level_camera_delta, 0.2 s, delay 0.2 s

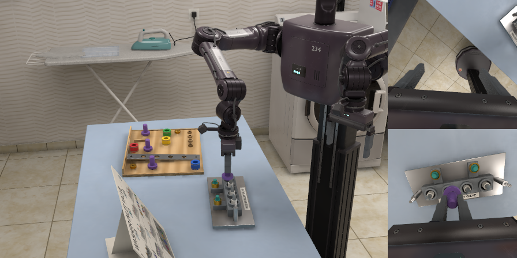R 101 852 1536, 0 100 1, 5 -1 100, 19. L 432 666 1315, 0 100 0, -67 0 74, 110. Base. Camera 1861, -1 42 91, 100 2 0

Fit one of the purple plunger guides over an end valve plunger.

R518507433499500500492 L500499500500500500500 B500500500
